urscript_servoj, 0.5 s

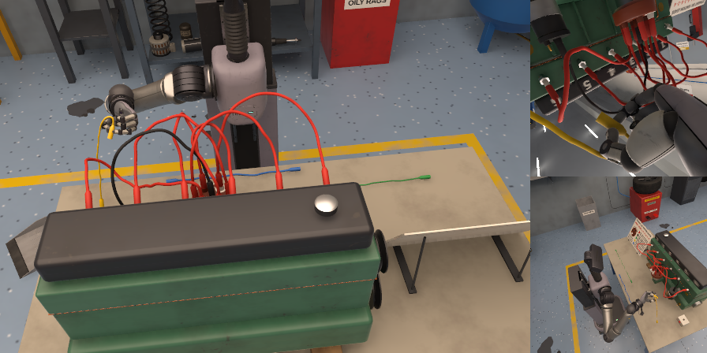R joints 143 125 72 143 -112 -29 -84, 406 -331 347, 84 -43 34, 47 88 -7, 2, tips 14 28 90, 15 47 92, 5 38 53, -8 36 47. Torso joints 582. Base. Camera 1334 -5 1102, -69 4 -72, 9 100 -4
servoj([2.4994, 2.1861, 1.2636, 2.4883, -1.9499, -0.4981, -1.4740])
rq_move(248)
set_thumb([0.014, 0.028, 0.090])
set_index([0.015, 0.047, 0.092])
set_middle([0.005, 0.038, 0.053])
set_ring([-0.008, 0.036, 0.047])
set_torso([0.582])
set_base([0.000, 0.000, 0.0000])

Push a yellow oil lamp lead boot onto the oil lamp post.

servoj([2.4967, 2.1890, 1.2639, 2.4837, -1.9431, -0.4934, -1.4818])
rq_move(255)
set_thumb([0.015, 0.035, 0.088])
set_index([0.016, 0.040, 0.089])
set_base([0.000, 0.044, 0.0000])
